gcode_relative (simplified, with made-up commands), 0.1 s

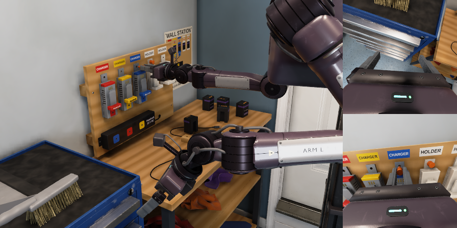R 689 -389 352, 96 -26 0, -26 -96 0, 16. L 364 303 218, 65 -1 -76, 0 -100 1, 110. Base. Camera 68 941 719, 33 -87 -37, -94 -34 -3

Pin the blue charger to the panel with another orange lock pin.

T1 G91 G1 X4.6 Y-1.1 Z0.0 A0.0 B0.0 C0.0 S0.2
